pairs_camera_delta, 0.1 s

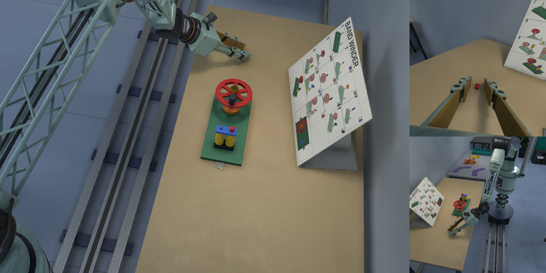R 132 -315 1858, 73 15 67, 34 77 -54, 41. Base. Camera 1331, 7 -59 -80

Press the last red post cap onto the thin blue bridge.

position x=+0 y=+0 z=+0 rotation rx=+0.2 ry=-0.3 rz=+0.2 grip=-40 | base forward=+0 left=+0 turn_left=+0.0
